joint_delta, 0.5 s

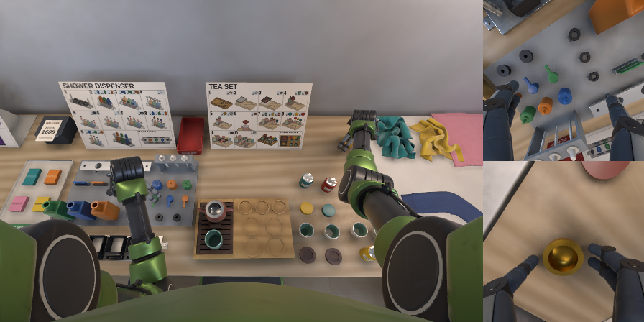R joints 23 33 45 -18 -42 -151, 656 -487 828, 0 1 -100, -74 67 1, 74, tips 0 -47 146, 12 45 147, -12 45 147. L joints 18 -12 120 -24 -74 -144, 403 371 917, 0 0 -100, 57 82 0, 126, tips 0 75 145, 12 -74 146, -12 -74 146. Torso joints 707. Base. Head 0 62. Camera 98 -1 1694, 47 0 -88, 0 -100 0

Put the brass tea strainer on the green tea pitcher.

R500500500500500500482t500509500i500490500m500490500 Lt500501500i500500500m500500500 B500500500 E500500
